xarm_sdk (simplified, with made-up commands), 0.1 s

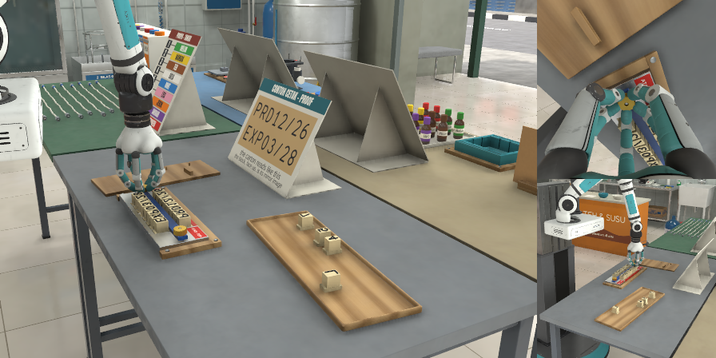R 366 286 43, 0 0 -100, 28 -96 0, 20, tips 0 -18 145, 17 -7 146, 10 15 145, -11 14 145, -17 -5 146. Base. Camera 197 -1053 530, 33 88 -34, 94 -34 0
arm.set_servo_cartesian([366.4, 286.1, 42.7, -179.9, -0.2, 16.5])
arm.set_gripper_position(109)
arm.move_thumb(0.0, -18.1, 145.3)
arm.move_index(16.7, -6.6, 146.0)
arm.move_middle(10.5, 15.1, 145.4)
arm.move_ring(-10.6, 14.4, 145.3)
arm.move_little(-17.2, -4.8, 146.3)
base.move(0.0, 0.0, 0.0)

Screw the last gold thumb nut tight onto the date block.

arm.set_servo_cartesian([366.7, 285.8, 43.9, -180.0, -0.1, -9.0])
arm.set_gripper_position(29)
arm.move_thumb(0.0, 3.7, 131.2)
arm.move_index(-15.1, 5.8, 122.0)
arm.move_middle(-8.1, -10.4, 123.4)
arm.move_ring(7.9, -11.3, 121.6)
arm.move_little(16.7, 2.1, 121.2)
